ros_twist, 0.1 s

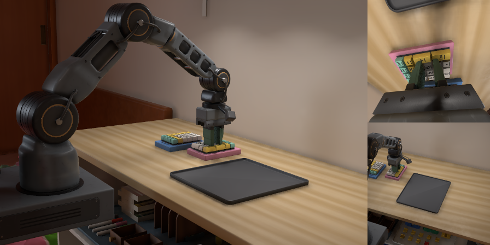R 582 37 48, 0 0 -100, -100 -2 0, 22. Base. Camera -307 -1103 407, 55 81 -21, 83 -56 2

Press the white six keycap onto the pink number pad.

twist: {linear: {x: 0.000, y: 0.000, z: 0.000}, angular: {x: 0.00, y: 0.00, z: 0.00}}
gripper: {position: 0.032}
cmd_vel: {linear: {x: 0.000, y: 0.000}, angular: {z: 0.00}}
